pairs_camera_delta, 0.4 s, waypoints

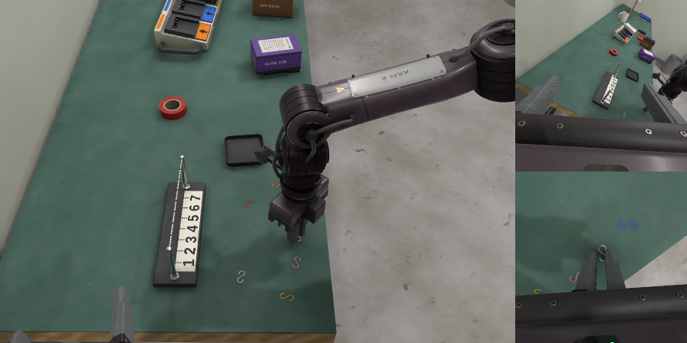R 72 112 999, 0 68 74, 65 -56 51, 11. L -198 161 573, -17 -48 86, 91 -41 -4, 110. Camera 833, 0 -68 -74

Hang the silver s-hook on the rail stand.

R: position x=+3 y=-2 z=-5 rotation rx=+0.0 ry=-0.1 rz=+0.1 grip=+8 | L: position x=+0 y=+0 z=+0 rotation rx=+0.0 ry=-0.1 rz=+0.1
